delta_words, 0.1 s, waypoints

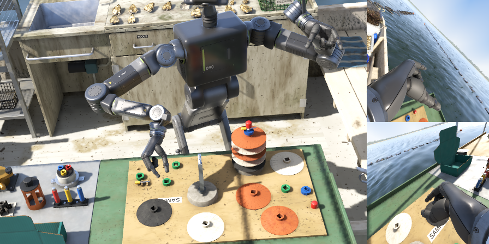R -189 1341 1342, 41 67 -62, -84 1 -54, 14, tips 15 25 125, 16 65 128, 6 44 74, -10 40 66, -21 39 59. L 429 994 1581, -16 23 -96, -99 -5 16, 72, tips 15 12 123, 15 -105 124, 6 -44 74, -10 -40 66, -21 -39 60. Base. Camera 1538, -5 64 77, 100 8 0

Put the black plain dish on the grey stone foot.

R left 18 down 28 away 5 cw 3 open 14t500492500i499514499m500500500r500500500l500500500 L right 0 tipaway 0t500500500i500500501m500500501r499500500l500500499 B500500500
